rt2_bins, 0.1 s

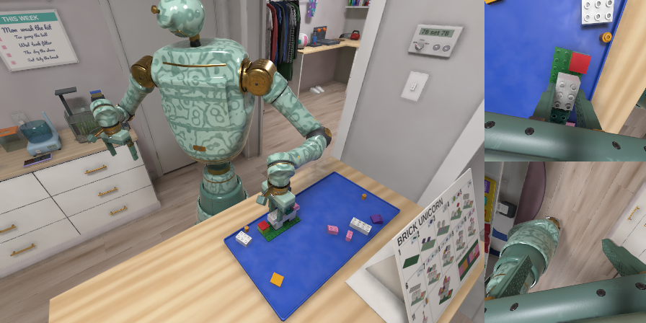R 240 -337 148, -3 0 -100, 0 -100 0, 110. L 318 359 81, 2 0 -100, -61 -79 -1, 30. Base. Camera 825 427 686, -76 -27 -60, -32 95 -3

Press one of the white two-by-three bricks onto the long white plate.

0 128 128 128 128 128 128 0 128 128 128 128 128 128 208 128 128 128
